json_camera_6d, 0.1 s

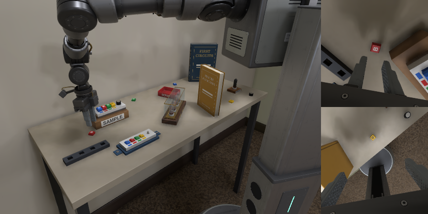R 409 -267 1078, 0 89 46, 97 -10 20, 110. L -292 59 915, 7 89 45, 21 -45 87, 29. Camera 541, 0 -89 -46
{"right": {"position": [0.409, -0.267, 1.078], "rotation": [-0.229, -0.448, 0.864, 0.973, -0.105, 0.203], "gripper": 0.110}, "left": {"position": [-0.292, 0.059, 0.915], "rotation": [-0.975, -0.031, 0.220, 0.210, -0.453, 0.867], "gripper": 0.029}}

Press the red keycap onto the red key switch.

{"right": {"position": [0.409, -0.267, 1.078], "rotation": [-0.228, -0.448, 0.865, 0.974, -0.104, 0.202], "gripper": 0.110}, "left": {"position": [-0.300, 0.077, 0.925], "rotation": [-0.968, -0.052, 0.246, 0.244, -0.443, 0.863], "gripper": 0.029}}
